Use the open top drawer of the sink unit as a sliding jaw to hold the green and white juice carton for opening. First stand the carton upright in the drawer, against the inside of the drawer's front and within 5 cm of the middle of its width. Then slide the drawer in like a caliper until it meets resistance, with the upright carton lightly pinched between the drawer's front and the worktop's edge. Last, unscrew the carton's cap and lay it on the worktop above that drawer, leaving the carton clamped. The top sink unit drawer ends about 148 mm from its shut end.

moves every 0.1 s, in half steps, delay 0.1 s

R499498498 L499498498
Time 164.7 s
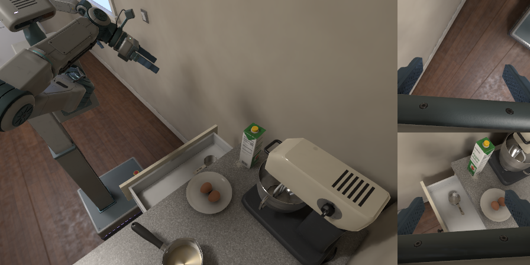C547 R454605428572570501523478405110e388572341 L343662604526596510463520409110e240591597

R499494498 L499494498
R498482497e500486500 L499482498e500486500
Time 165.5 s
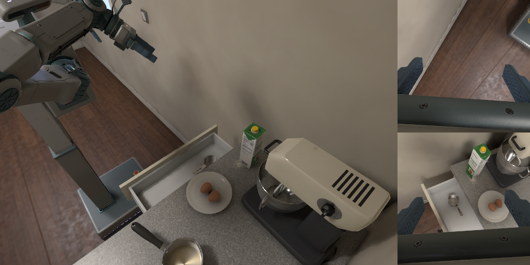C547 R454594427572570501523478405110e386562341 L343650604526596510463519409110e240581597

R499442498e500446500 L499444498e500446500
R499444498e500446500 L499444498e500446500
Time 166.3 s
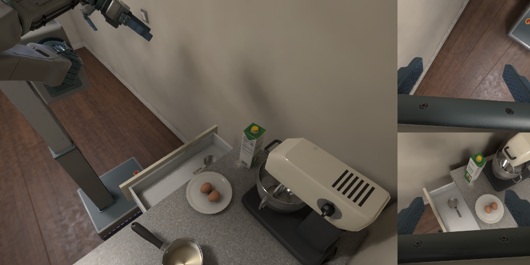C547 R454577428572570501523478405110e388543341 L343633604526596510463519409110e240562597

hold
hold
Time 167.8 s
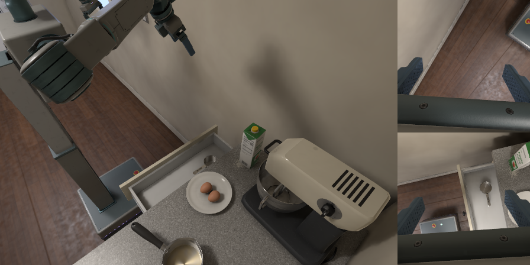C547 R481598444532590529554507416110e425561346 L344633604526596510463519409110e240562597

R590584542544468529500
R595586530547472522500
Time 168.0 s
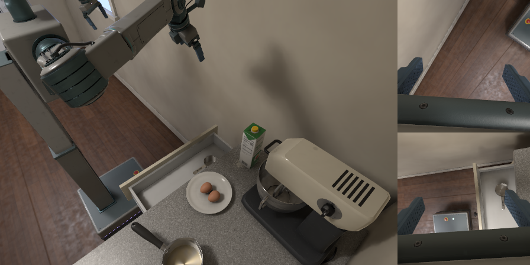C547 R489607450516588544562526426110e433567349 L343633604526596510463519409110e240562597

R597586519547476518500
R594584510550480511500 L496498498
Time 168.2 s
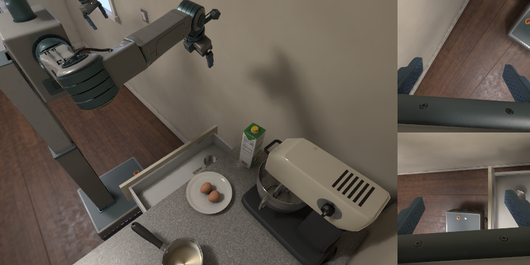C547 R495612452508584553565536433110e435568351 L343633604526596510463519409110e240562597

R592582504553486505500
R589580503556496495500
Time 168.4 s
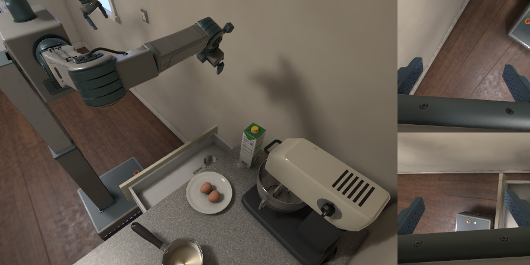C547 R505622453498574567567551446110e441569355 L344633604526596510463519409110e240562597

R587580502556508488500
R582580498552524481500
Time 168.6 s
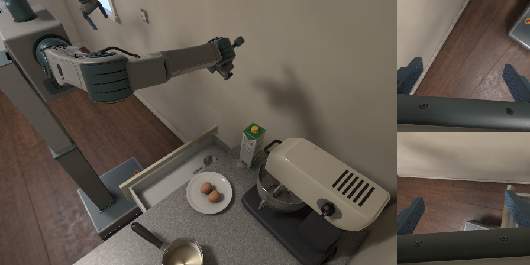C547 R512629454497562578568559456110e445571358 L343633604526596510463519409110e240563597

R577578492546538478500
R565572483534548479500
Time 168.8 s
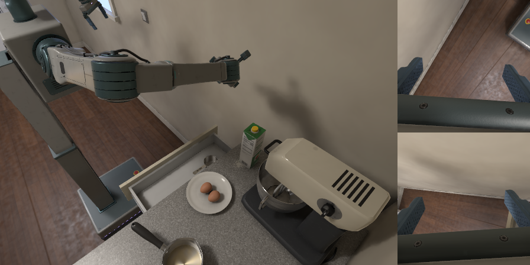C547 R517634454502552585568561460110e446573359 L343633604526596510463519409110e240563597

R553566476523552483500
R541558474511554488500
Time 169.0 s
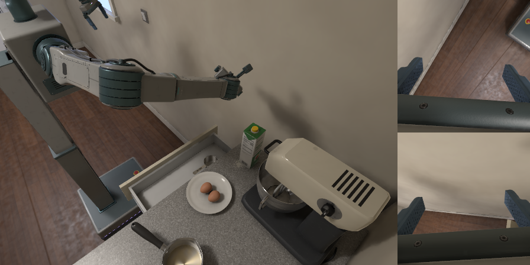C547 R525642452520540589566562458110e446582356 L344633604526596510463519409110e240563597

R532552473505554492500
R526548474501552494500
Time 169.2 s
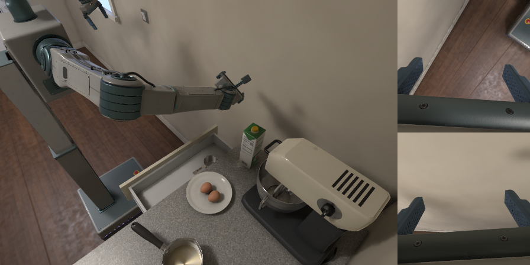C547 R529647450534537587561561450110e444588353 L343633603526596510463519409110e240563597

R525542475500552496500
R523536473499550498500
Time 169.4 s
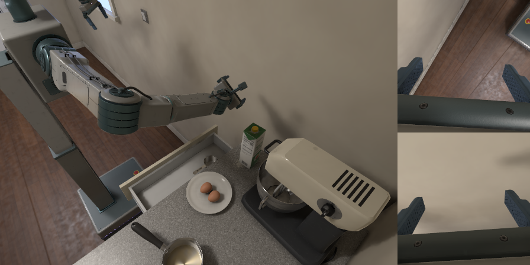C547 R531651448547536581554561441110e441596350 L343633604526596510463519409110e240563597

R521530470497552499500
R519524469494552499500e474582485 L497498499
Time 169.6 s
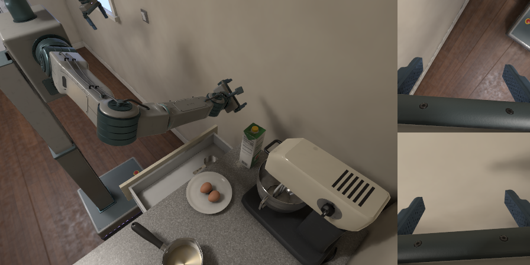C547 R533654446558536573545560434110e439601349 L343633604526596510463519409110e240563597

R516520469493552500500e473598491
R513516468493552500500
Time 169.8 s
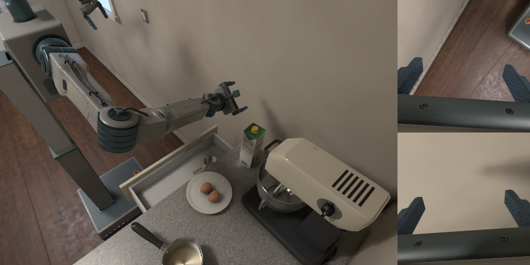C547 R535656444569536563535559427110e437609347 L343633604526596510463519409110e240562597

R514510465492552503500
R517502459491560501500
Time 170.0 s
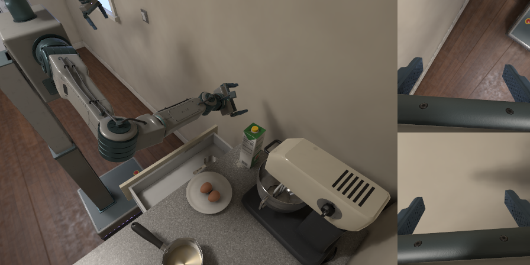C547 R537658441577538551524558422110e435618348 L343633604526596510463519409110e240562597

R520494450489566502500
R521488435486578504500
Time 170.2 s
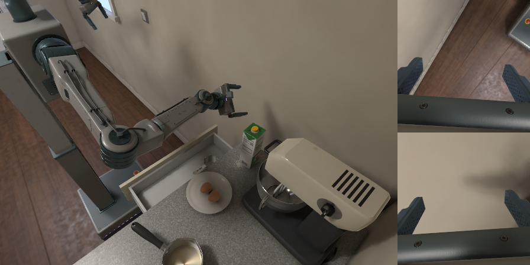C547 R538658438584539537510556417110e434628350 L343632604526596510463519409110e240562597

R518484423483584511500
R512488414478588518500
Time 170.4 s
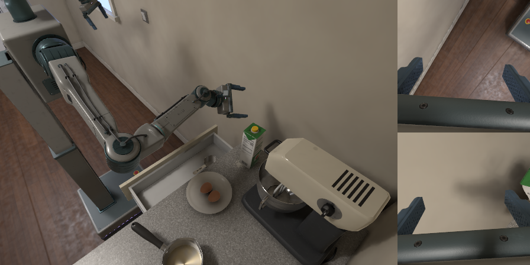C547 R541658433589542517492552415110e434639355 L343633604526596510463519409110e240562597

R506496409473586529500
R501508412469576541500
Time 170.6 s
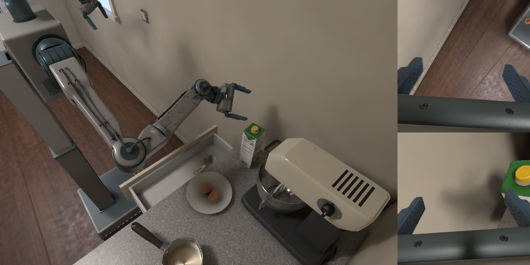C547 R542657427589545498474548416110e435645360 L343633604526596510463519409110e240562597

R496518418468566551500
R492524434473550555500
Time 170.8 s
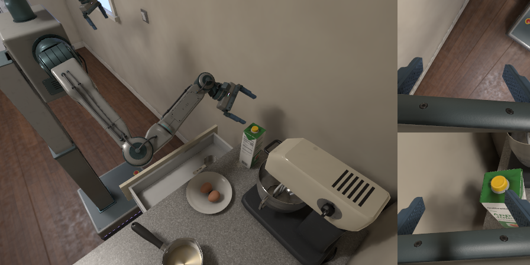C547 R542657420581552475451538421110e438654371 L343633604526596510463519409110e240562597

R490526450476536553500
R488522465483524544500
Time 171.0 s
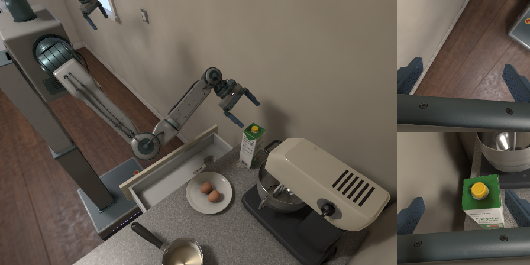C547 R542660413564563456432519429110e443659384 L343633604526596510463519409110e240562597

R490516476488516534500
R491508486492508521500
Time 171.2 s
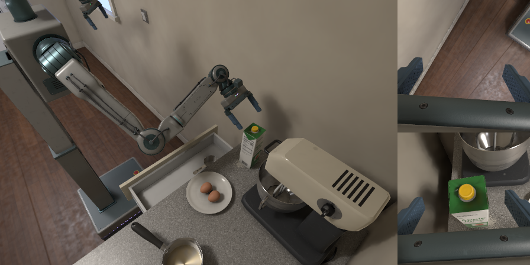C547 R541662411553568449426507433110e446659389 L343633604526596510463519409110e240563597

hold
hold
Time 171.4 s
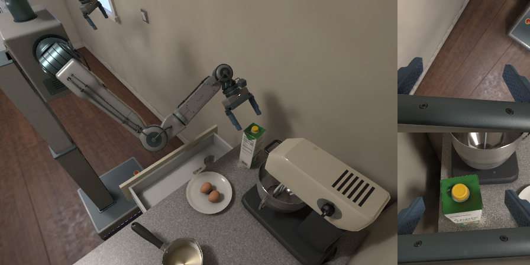C547 R541663410547570446424501435110e446659391 L343633604526596510463519409110e240563597

hold
hold
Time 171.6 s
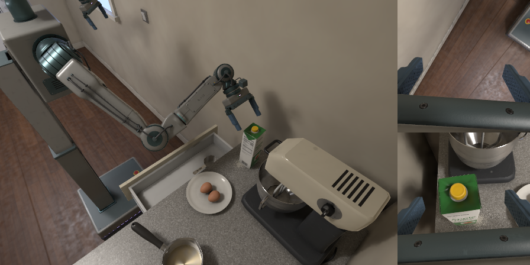C547 R541663410546570446424500435110e447659391 L343633604526596510463519409110e240563597

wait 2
R498496497
R497494495
hold
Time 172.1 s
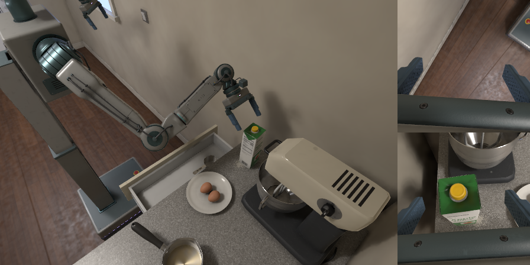C547 R541663410547570446424500435110e447659391 L343633604526596510463519409110e240562597

hold
hold
